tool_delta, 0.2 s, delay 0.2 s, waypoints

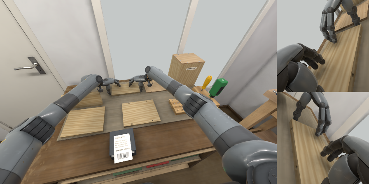R -21 535 631, -24 97 11, -87 -26 41, 85, tips 17 -5 123, 28 97 125, 6 97 125, -17 97 121. L -192 533 606, 17 97 20, -62 26 -74, 85, tips 17 4 124, 28 -97 125, 6 -98 124, -17 -97 121. Base. Head -8 43. Camera 576, 0 68 73, 100 0 0

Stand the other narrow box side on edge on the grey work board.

R506507506500500500488t500501500i500500500m500501500r500500500 L507494504500500500499t500500500i500500500m500499500r500500500 B500500500
